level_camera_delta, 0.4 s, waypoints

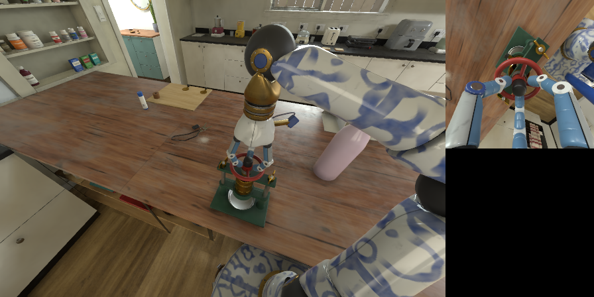R 70 318 263, 0 100 -1, -29 -1 -96, 33, tips 0 -24 147, 21 12 147, -21 12 147. Base. Head 20 46. Camera 557, 0 72 70, 100 0 0

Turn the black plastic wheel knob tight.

R500500500500429501489t500505500i496498500m505497500 B500500500
